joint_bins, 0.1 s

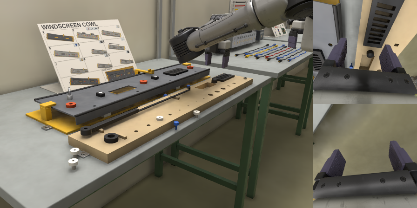R joints 66 54 -66 123 80 -101 65, 431 -241 153, 0 0 -100, 0 -100 0, 94. L joints 58 29 -63 97 63 -102 -3, 529 137 70, 0 0 -100, -87 -49 0, 71. Torso joints 375. Base. Camera -566 878 344, 87 -36 -34, -38 -93 2

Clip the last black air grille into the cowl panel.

128 128 128 128 128 128 128 255 127 125 126 129 127 128 132 192 128 128 128 128
